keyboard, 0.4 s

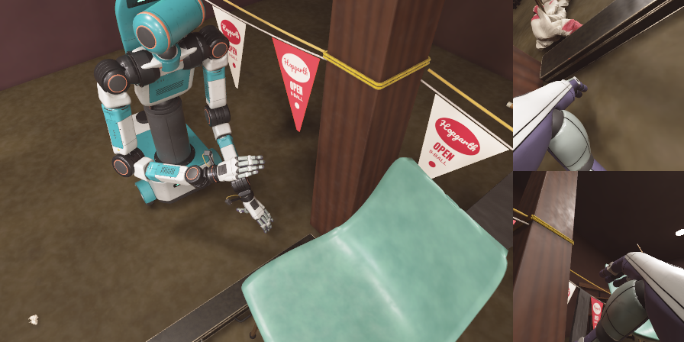R -32 1009 1018, 95 19 24, 29 -83 -48, 93, tips 15 -10 122, 21 103 119, 4 105 123, -13 105 119, -28 102 98. L -67 1518 1151, -16 98 13, -77 -20 61, 93, tips 15 37 105, 21 -130 99, 4 -132 103, -12 -133 100, -32 -124 76. Camera 1583, -2 72 70, 100 3 0

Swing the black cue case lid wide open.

L> d6 r6 s4 e1
